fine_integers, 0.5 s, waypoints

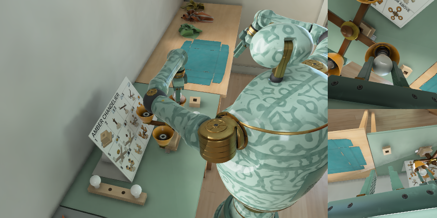R 478 -367 326, 35 33 -88, -68 73 0, 31. L 525 -14 209, 0 0 -100, 84 -54 0, 42. Base. Camera -279 684 1047, 60 -46 -66, -63 -78 -3
47838,-36692,32638,-9792,24778,2459,3093,52496,-1412,20852,27589,15027,25,4217,0,0,0

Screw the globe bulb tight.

47837,-36695,32636,-9793,24777,2455,3093,52413,-1363,20789,31263,-2924,13,3247,-4,4,-2
